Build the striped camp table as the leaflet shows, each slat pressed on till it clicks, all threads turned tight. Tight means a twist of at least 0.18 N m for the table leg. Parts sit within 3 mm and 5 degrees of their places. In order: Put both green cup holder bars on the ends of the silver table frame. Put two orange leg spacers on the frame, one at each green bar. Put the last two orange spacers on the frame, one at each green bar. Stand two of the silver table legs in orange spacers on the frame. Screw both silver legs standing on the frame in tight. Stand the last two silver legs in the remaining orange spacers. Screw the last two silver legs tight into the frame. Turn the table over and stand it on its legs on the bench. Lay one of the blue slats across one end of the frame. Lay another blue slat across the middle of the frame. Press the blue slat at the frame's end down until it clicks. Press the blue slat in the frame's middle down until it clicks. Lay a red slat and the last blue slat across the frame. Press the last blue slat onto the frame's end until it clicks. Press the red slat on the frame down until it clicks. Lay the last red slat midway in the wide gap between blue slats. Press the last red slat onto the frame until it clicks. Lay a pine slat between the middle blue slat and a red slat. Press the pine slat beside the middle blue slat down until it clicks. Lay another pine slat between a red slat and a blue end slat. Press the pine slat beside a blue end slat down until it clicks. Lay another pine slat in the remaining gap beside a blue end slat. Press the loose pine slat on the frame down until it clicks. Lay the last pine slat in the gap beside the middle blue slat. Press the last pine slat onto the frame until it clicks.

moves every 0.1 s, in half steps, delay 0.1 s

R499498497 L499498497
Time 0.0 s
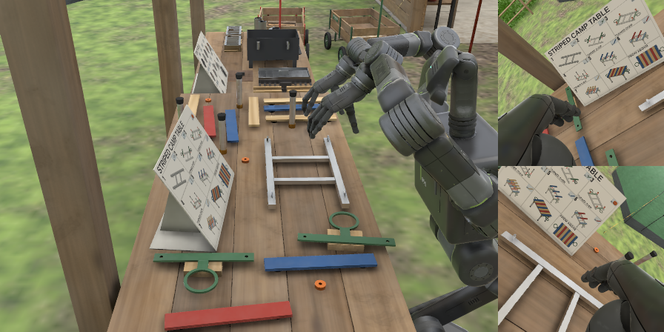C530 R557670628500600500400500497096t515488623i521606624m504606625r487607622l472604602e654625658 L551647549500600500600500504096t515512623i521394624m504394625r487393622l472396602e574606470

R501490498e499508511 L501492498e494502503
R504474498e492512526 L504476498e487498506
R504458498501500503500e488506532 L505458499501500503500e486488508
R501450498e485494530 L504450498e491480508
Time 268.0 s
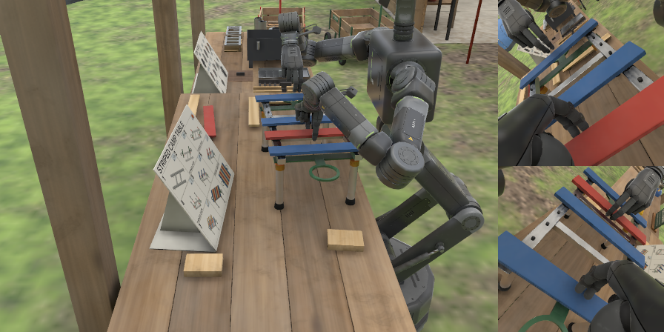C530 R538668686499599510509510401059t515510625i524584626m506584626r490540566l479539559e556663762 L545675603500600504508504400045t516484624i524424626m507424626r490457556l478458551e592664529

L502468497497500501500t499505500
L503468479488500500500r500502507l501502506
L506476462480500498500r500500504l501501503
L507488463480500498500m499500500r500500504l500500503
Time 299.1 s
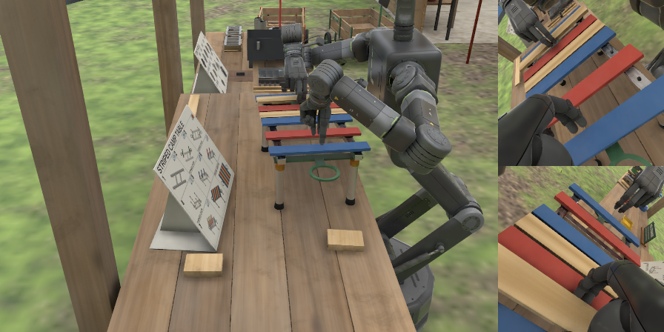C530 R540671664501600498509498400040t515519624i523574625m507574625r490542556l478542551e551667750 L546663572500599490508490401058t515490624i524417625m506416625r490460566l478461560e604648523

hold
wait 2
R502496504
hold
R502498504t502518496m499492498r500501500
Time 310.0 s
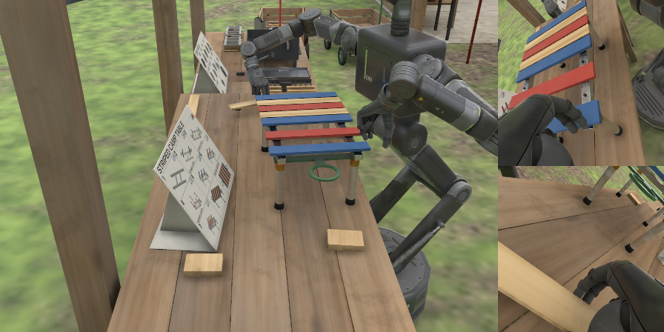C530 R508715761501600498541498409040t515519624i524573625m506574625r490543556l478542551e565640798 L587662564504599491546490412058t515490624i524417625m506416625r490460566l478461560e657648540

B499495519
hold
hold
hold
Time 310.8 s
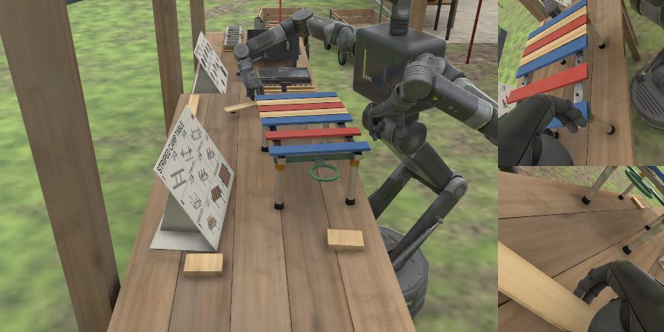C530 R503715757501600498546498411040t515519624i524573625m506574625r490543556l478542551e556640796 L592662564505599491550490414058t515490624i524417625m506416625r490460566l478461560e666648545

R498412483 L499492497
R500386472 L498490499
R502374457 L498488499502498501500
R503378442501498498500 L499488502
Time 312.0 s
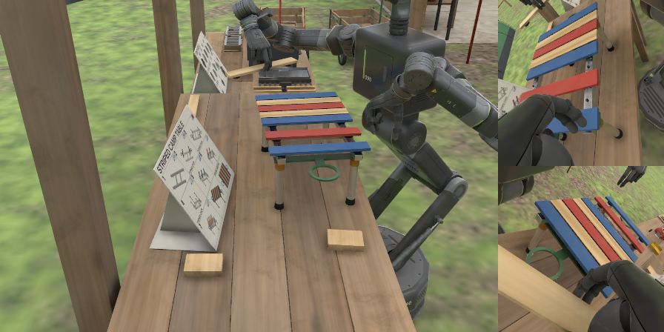C530 R510657709502600502547501412040t514519624i524573626m506574626r490543556l478542551e536652778 L590657566502600492554492416058t515490624i524416625m506416625r490460566l478461560e663649544

R538466370500510500500e441498411 L497490505
R539472372498510499500 L496488502
R541478372498512499500 L498486503500498500500
R541482372497512501500 L498486503
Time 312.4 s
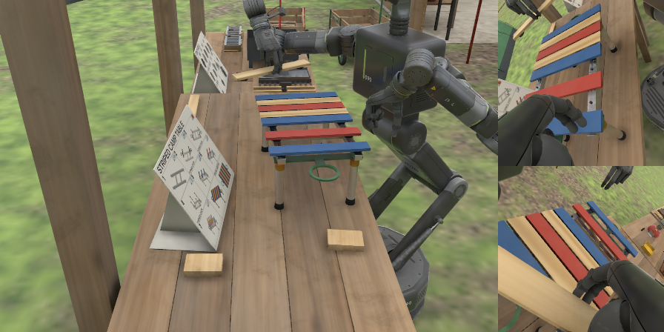C530 R518651681502600503541502409040t514519624i524573626m506574626r490543556l478542551e522651759 L590654566501600492555493417058t515490624i524416625m506416625r490460566l478461560e661649544

R543486373497512501500t502518496m499491497 L501486503
R544490371497512501500 L501484503500502500500
R544496371497514501500 L502484501
R544500371496514500500 L503484499501502498500e492492498
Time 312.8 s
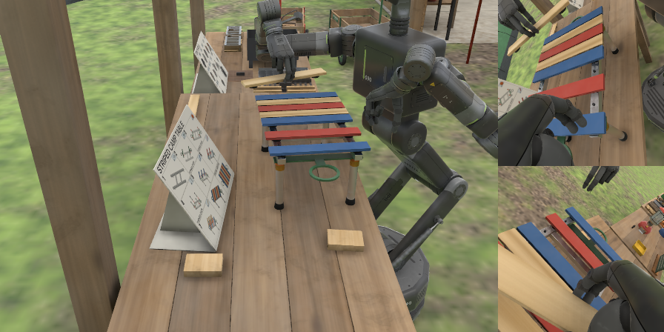C530 R527648652501600503533502406040t515519624i524574626m506574625r490543556l478542551e515648736 L589652567502600492555492417058t515490624i524416625m506416625r490460566l478461560e658650543

R544504371496514500500 L503482499499502497500e492486498
R541508372496514500500 L504478498498504499500e488488498
R541516372495514501500 L505478499498504499500e488488498
R538526377495514501500 L506480497499502497500e492488498
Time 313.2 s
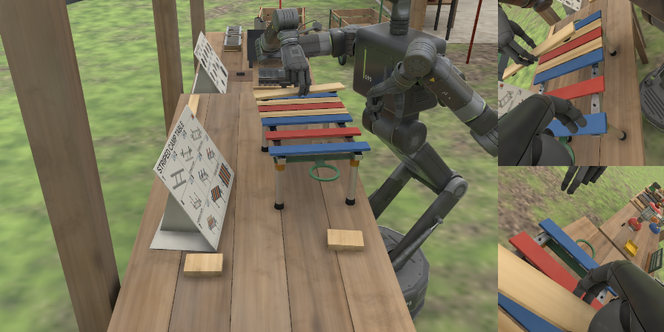C530 R537650623501600501524501403040t515519624i524574626m506574625r490543556l478542551e515644712 L590648565503600492553492416058t515490624i524416625m506416625r490460566l478461560e656648543

R535538379496514500500 L506478497499502497500e492488498
R530552388496514500500 L507478495499504497500e497488498
R521566411497514501500 L506482497e498488499
R513570436497512501500 L505486499e500490500
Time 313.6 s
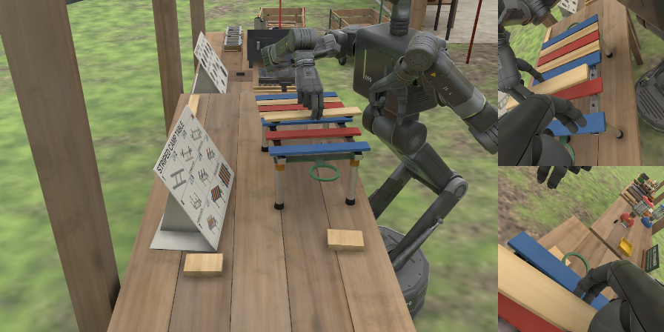C530 R545659598501600500514499401040t515519624i524574626m506574625r490543556l478542551e521644691 L591644564505600491551490414058t515490624i524417625m506416625r490460566l478461560e654645542

R506558465496508500500 L503490502e504488500
R501536487 Le509490501
R498520499497502501500 L501494503
R499508502
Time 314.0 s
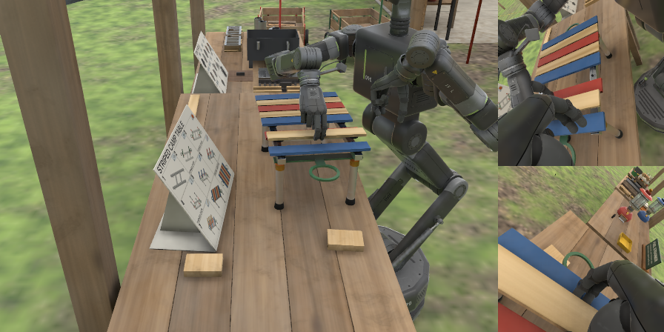C530 R547670590501600498509498400040t515519624i524574626m506574625r490543556l478542551e524650686 L592643563505599491551490414058t515490624i524416625m506416625r490460566l478461560e654643542

hold
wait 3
R501498503
hold
R501498505
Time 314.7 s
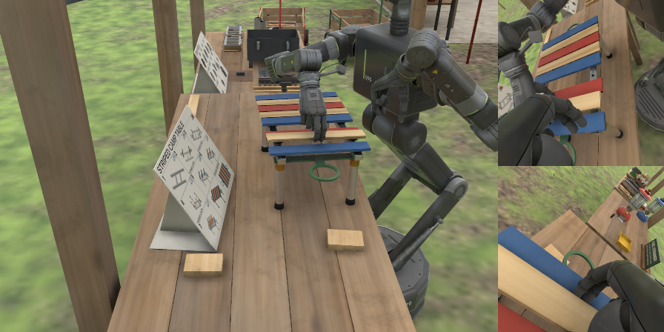C530 R546671590500600498509498400040t515519624i524574626m506574625r490543556l478542551e524651686 L592643563505599491551490414058t515490624i524417625m506416625r490460566l478461560e655643542

R502498508
hold
hold
hold
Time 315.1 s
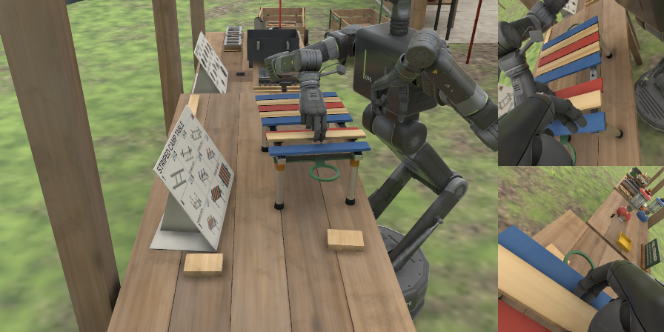C530 R546671591500600498509498400040t515519624i524574626m506574625r490543556l478542551e524651686 L592643563505599491551490414058t515490624i524416625m506416625r490460566l478461560e655643542

R500500500501502498500
R500504500500502496500
hold
hold
hold
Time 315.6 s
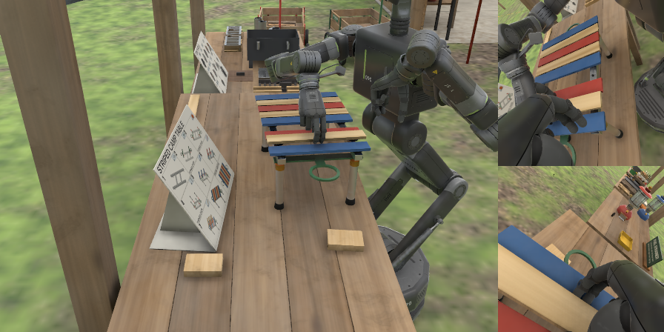C530 R546672590502600498508498400040t515519624i524574626m506574625r490543556l478542551e524652686 L592643563505599491551490414058t515490624i524417625m506416625r490460566l478461560e655643542

Rt502514498i499493499m500494499
Rt501505500i500498500m500498500
Rt500499500i500501500m500501500
Ri500501500
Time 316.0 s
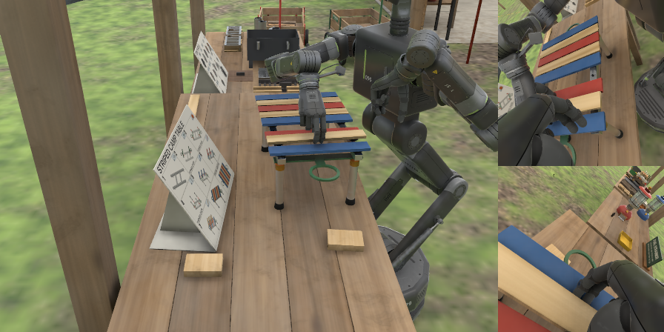C530 R546672590502600498508498400041t515518625i524574626m506574626r490543556l478542551e524652686 L592643563505599491551490414058t515490624i524417625m506416625r490460566l478461560e655643542

Rt500498500i500502500m500502500
R501496505t500498500i500502500m500502500
R501490505t500495500i500506500m500505500r500499502l500499501
R499484509502500501500t500494500i500507500m500507500r500497503l501497503
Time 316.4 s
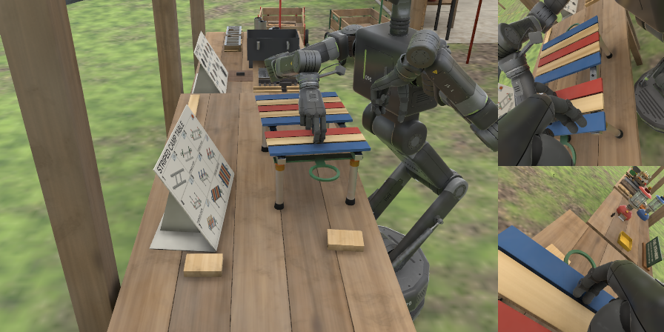C530 R546671590502600498508498400046t515516625i524577626m506577626r490543556l478542551e524652686 L592643563505599491551490414058t515490624i524416625m506416625r490460566l478461560e655643542

R499484525510500503500r500498506l501498505
R498488540516500504500r500499504
R498494540517500503500i499501500l500500502
R498500531512500502500r500500502l500500503
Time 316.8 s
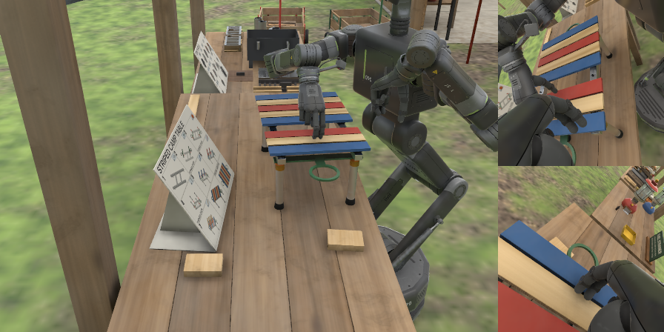C530 R546669596500600506508506400058t515510625i524583626m506583626r490540561l479539556e523648687 L592643563505600491551490414058t515490624i524417625m506416625r490460566l478461560e655643542

R499502518508498502500
Rr500500502l500500503
R502498501500500500500r500500502
Rr500500502
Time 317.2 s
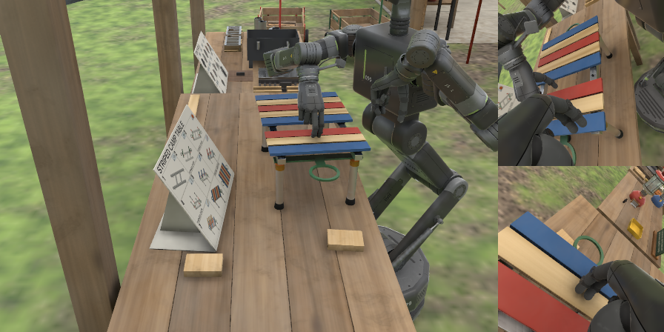C530 R545669599499599511508511401058t515510625i523583626m506583626r490540564l478539559e522647688 L592643563505599491551490414058t515490624i524417625m506416625r490460566l478461560e655643542

Rr500500502l501500501
R501502503
R502506501
R501506503
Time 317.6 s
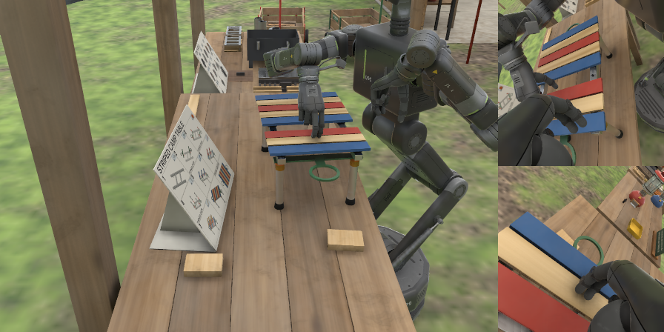C530 R546670599499599510508511401058t515510625i523583626m506583626r490540566l479539560e523647688 L592643563505599491551490414058t515490624i524417625m506416625r490460566l478461560e655643542

R501502505
R500498507
R500498507
hold
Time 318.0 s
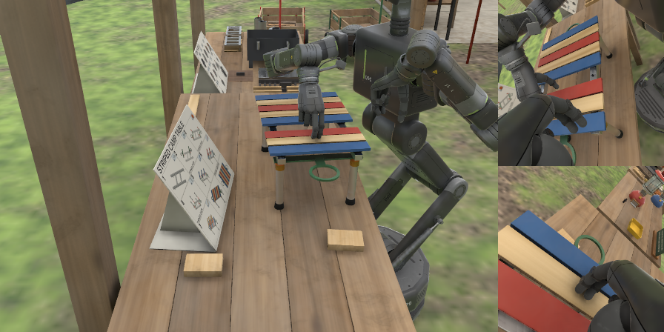C530 R546671599499599510508510401058t515510625i523583626m506583626r490540566l479539560e522648688 L592643563505599491551490414058t515490624i524417625m506416625r490460566l478461560e655643542

R501498505
R501492505
R502488504
R501490503
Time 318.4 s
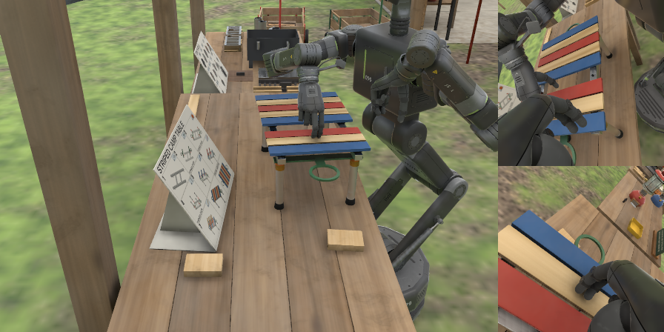C530 R546670600499599510508511401058t515510625i523583626m506583626r490540566l479539560e522648689 L592643563505599491551490414058t515490624i524417625m506416625r490460566l478461560e655643542

R501494503
hold
hold
R501510498e500500500
R500522496498502499500
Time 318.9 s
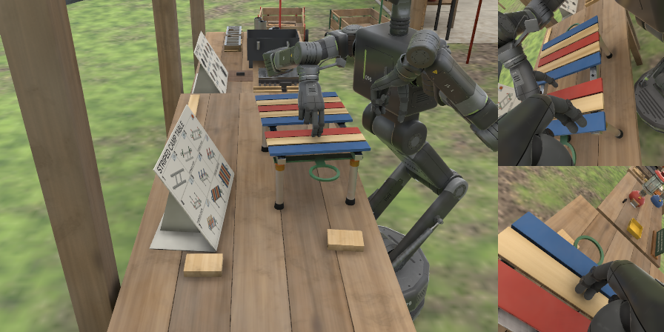C530 R546669600499599510508511401058t515510625i523583626m506583626r490540566l479539560e522647689 L592643563505599491551490414058t515490624i524416625m506416625r490460566l478461560e655643542

R499526497
R499530502 L501498503
R500530504
Ri501503500m501504500
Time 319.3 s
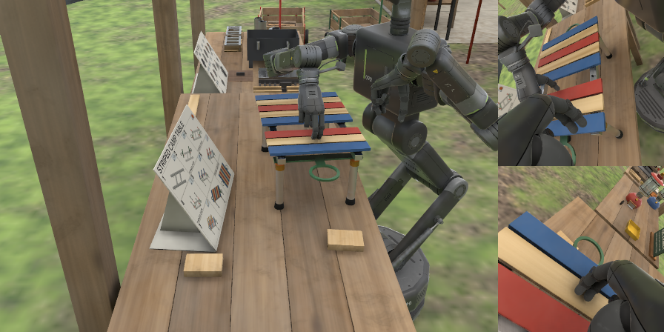C530 R546671599500600507507507401056t515510625i523581625m506581625r490540566l479539560e522649689 L592642564505599491551490414058t515490624i524417625m506416625r490460566l478461560e655643542

Ri501504500
R498526503m501505501
R500514504i501505501
R498496508m501506501
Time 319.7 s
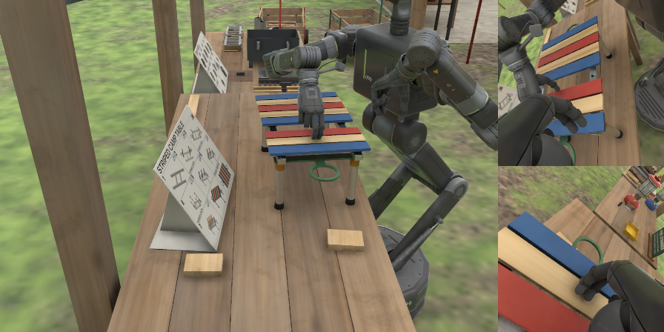C530 R546672599500600506507506400056t515510625i524581624m506581624r490540566l479539560e522649690 L592643563505599491551490414058t515490624i524416625m506416625r490460566l478461560e655643542

R488466516i500505501
R475438532m500504501
R456436560i499499500m499499500
R439454587i500497500m499497500
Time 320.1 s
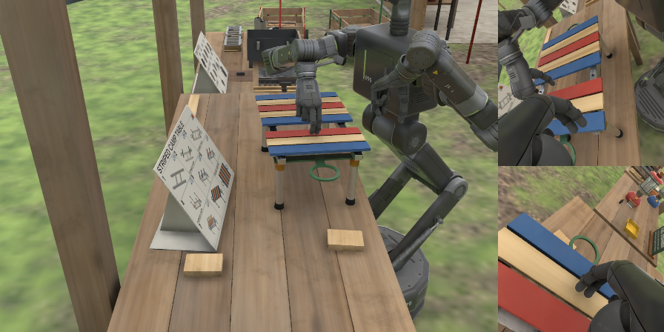C530 R543665602500600509507509401061t515510625i524586626m507587625r490540566l479539560e521645691 L592643563505600491551490414058t515490624i524417625m506416625r490460566l478461560e655643542

R426478601
R421496607
R421508607501504498500e483514606
R423514606500512500500
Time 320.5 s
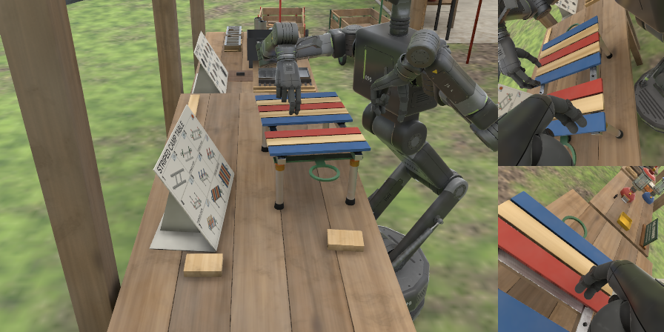C530 R527660622499600509507509401059t515510625i524583626m506584625r490540566l479539560e515646709 L592643563505599491551490414058t515490624i524416625m506416625r490460566l478461560e655643542

R425518607500522500500
R426520610500530500500
R425520607499532502500
R424522609499534502500
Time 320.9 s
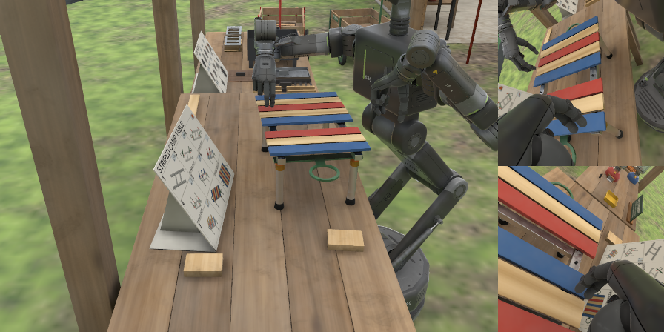C530 R511664645501600509492509401059t515510625i524583626m506584625r490540566l479539560e515650733 L592643563505600491551490414058t515490624i524417625m506416625r490460566l478461560e655643542

R427524608499534502500
R426526610499536502500
R427528611499536502500
R428528609498534503500e540496583
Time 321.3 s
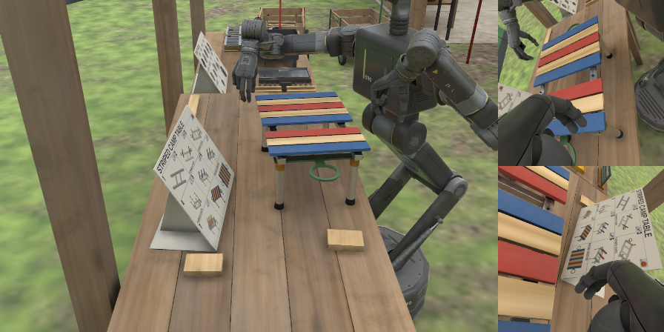C530 R494669668502600507467507406059t515510625i524583626m506584625r490540566l479539560e521652755 L592643563505600491551490414058t515490624i524416625m506416625r490460566l478461560e655643542

R428528609498534503500
R429528607499534502500
R428532609499536502500
R429534607499536502500
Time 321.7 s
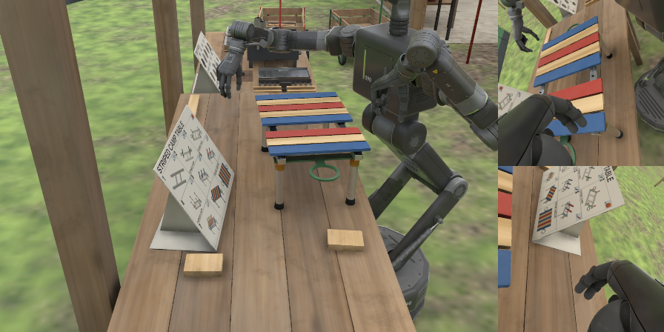C530 R479676692502600505443505418059t515510625i524583626m506584625r490540566l479539560e530652771 L592642563505599491551490414058t515490624i524416625m506416625r490460566l478461560e655643542

R432534606498534503500
R434534607500534504500
R433538609501536503500
R434540607499536502500
